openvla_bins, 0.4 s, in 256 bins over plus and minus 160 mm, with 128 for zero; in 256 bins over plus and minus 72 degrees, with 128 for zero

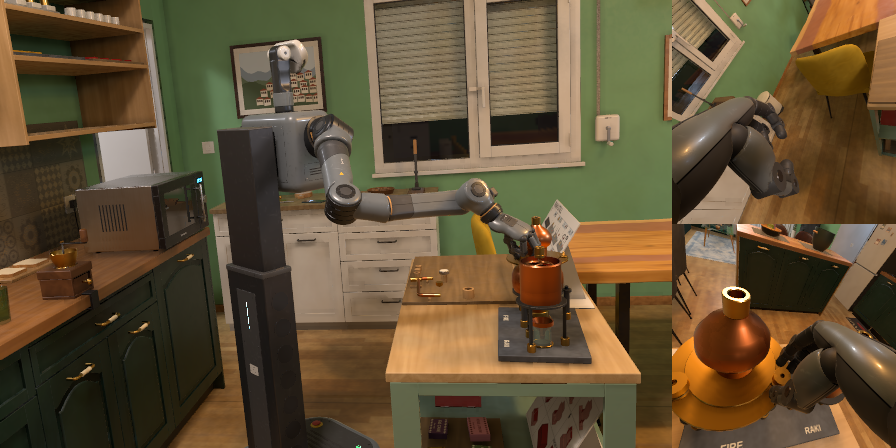R 511 86 1703, 30 86 41, 72 8 -69, 28, tips 17 25 123, 26 69 125, 6 69 124, -13 41 60. L -19 -223 2627, 8 98 20, -81 18 -56, 17, tips 17 -23 108, 26 -69 109, 6 -44 75, -13 -40 67. Base. Camera 1464, -8 -98 -20

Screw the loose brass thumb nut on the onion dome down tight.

128 130 129 119 74 120 73 128 128 128 128 128 128 128 128 128 128 127 130 128 128 128 128 128 128 45 128 128 128 128 128 128 128 128 128 128 128 128 128 128 128
